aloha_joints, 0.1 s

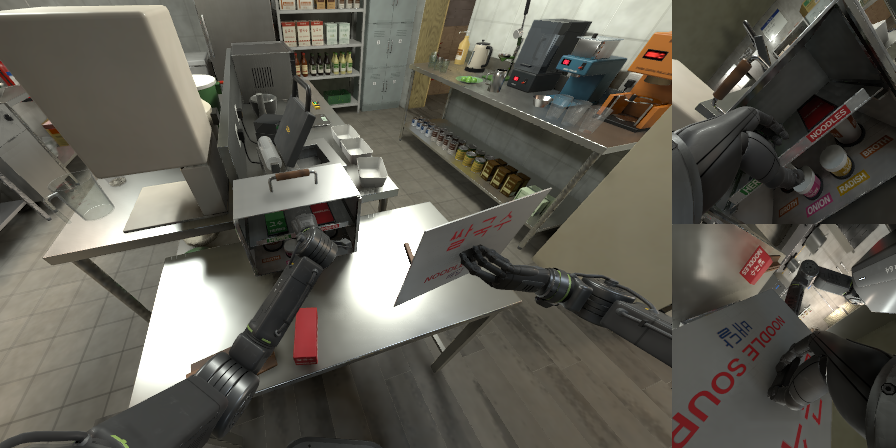R joints 8 78 -33 100 2 53 -29, 479 -285 262, 87 49 3, -49 87 0, 35, tips 12 20 104, 18 52 104, 2 82 105, -11 56 102, -23 58 92. L joints 24 1 -28 94 -34 -71 49, 618 105 160, 40 15 -90, -85 -31 -43, 45, tips 12 -11 105, 18 -68 105, 4 -68 105, -11 -69 102, -23 -71 92. Torso joints 758. Base. Camera 136 2 672, 72 4 -70, 5 -100 0
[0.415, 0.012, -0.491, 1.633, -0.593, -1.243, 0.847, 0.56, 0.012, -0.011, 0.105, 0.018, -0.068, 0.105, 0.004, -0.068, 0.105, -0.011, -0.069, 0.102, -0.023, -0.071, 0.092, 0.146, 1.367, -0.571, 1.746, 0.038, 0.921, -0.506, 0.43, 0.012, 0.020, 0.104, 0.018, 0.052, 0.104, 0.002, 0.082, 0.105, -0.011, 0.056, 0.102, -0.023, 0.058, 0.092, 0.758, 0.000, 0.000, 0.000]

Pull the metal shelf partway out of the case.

[0.424, 0.018, -0.493, 1.623, -0.583, -1.238, 0.853, 0.56, 0.013, -0.010, 0.105, 0.018, -0.068, 0.105, 0.004, -0.068, 0.105, -0.011, -0.069, 0.102, -0.023, -0.070, 0.092, 0.145, 1.369, -0.570, 1.747, 0.041, 0.922, -0.507, 0.24, 0.015, 0.052, 0.091, 0.017, 0.052, 0.104, 0.004, 0.045, 0.097, -0.011, 0.056, 0.102, -0.023, 0.058, 0.092, 0.758, 0.000, 0.000, 0.000]
